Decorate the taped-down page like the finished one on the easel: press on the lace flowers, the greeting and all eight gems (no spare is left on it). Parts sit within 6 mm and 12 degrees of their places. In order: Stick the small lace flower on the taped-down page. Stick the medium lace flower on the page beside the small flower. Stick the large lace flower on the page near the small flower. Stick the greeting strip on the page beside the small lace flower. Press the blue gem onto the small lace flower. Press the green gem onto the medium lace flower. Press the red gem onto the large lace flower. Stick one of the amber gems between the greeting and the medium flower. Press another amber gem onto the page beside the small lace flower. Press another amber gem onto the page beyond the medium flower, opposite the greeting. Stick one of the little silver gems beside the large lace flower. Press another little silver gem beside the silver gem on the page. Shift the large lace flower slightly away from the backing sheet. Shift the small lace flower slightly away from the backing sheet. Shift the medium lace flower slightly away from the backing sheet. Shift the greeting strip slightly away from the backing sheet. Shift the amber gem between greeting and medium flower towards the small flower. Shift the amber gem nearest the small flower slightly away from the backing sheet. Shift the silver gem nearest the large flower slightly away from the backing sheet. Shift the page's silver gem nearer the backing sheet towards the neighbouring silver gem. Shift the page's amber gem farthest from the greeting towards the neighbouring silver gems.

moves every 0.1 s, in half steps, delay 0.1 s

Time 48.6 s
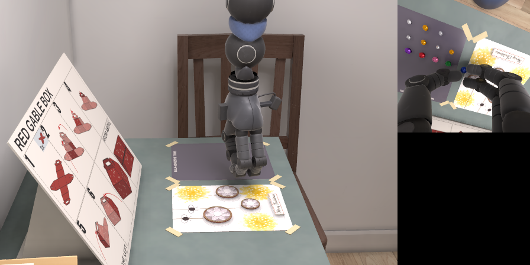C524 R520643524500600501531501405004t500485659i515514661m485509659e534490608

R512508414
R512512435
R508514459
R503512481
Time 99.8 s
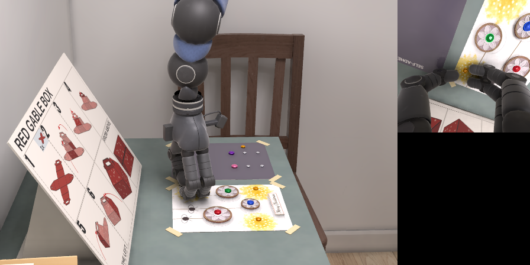C524 R492650518500600500539500408017t500479659i515519660m485518660e528493595

R513486488
R523494477
R520504480
R508512492
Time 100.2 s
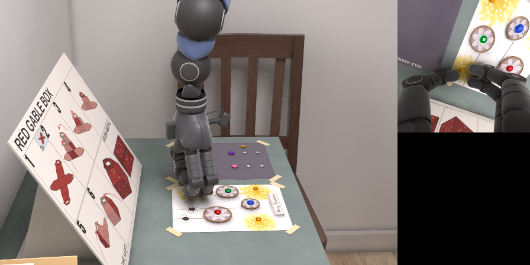C524 R494649516500600500539500408016t500480659i515519660m485518660e528492594

R502510501
Rt500499501
hold
Rt500498502
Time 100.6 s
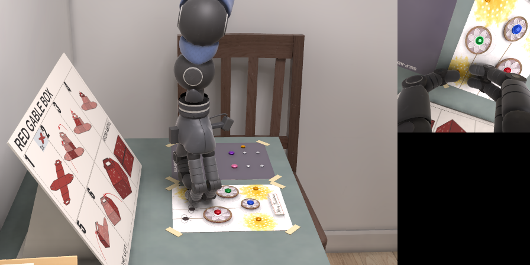C524 R495650515500600500539500408015t500481657i515519660m485518660e527493592

R502500499
R502490499t500498503
R505480503t500498502
R520472513500498500500t500501499i500498499m500498499
R537468530500496500500t500501499i500499500m500499500
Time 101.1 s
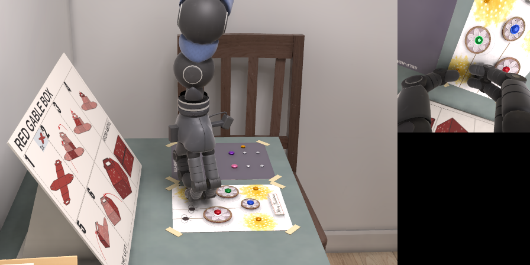C524 R495649515500600500539500408017t500479659i515519660m485518660e528492593

R555470543500492500500i500499500
R568478554500490500500
R574486559500490500500
R576492560502492499500
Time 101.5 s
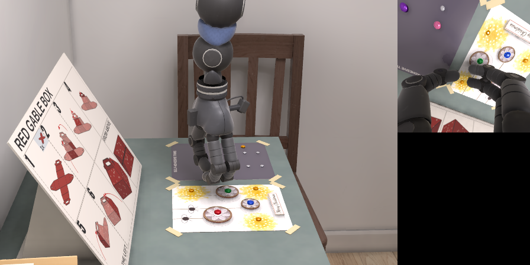C524 R506643523499600500544500410015t500480658i515518660m485518660e533491606

R576500560502490499500
R574506559502490499500
R568514554501490498500
R563520549501492498500e523530554
